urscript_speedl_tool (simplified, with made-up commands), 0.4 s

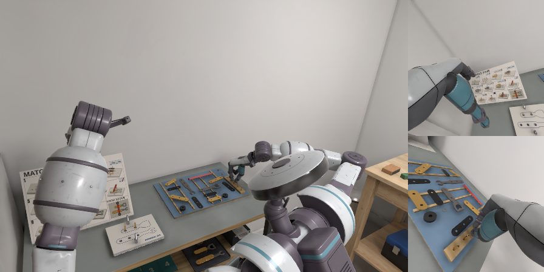R 199 832 1317, -7 100 7, -80 -10 59, 0, tips 21 46 153, 24 69 155, 9 54 93. L -367 435 793, -11 97 23, 71 24 -67, 119, tips 22 14 152, 30 -130 154, 6 -130 154. Base. Camera 884, 1 40 92, 100 -3 0

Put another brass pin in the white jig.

right: speedl(in_tool([0.003, 0.005, -0.041, 0.00, 0.00, 0.00]), a=5)
right: rq_move(254)
right: set_thumb([0.002, 0.022, -0.008])
right: set_index([0.004, -0.019, -0.008])
right: set_middle([0.000, -0.001, -0.014])
left: speedl(in_tool([0.000, 0.000, 0.000, 0.00, 0.00, 0.00]), a=5)
left: rq_move(0)
left: set_thumb([0.000, 0.000, 0.000])
left: set_index([0.000, 0.000, 0.000])
left: set_middle([0.000, 0.000, 0.000])
set_base([0.000, 0.000, 0.000])
